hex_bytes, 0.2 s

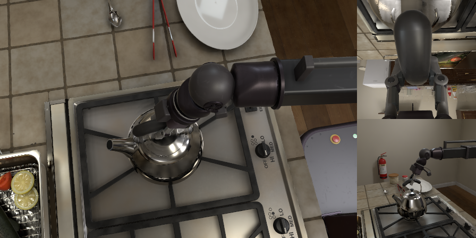R -47 672 194, -49 86 -9, 20 1 -98, 25. Camera 1845, -1 95 30, 100 1 0

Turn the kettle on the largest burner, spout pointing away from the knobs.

8557FE89E800800800FFF
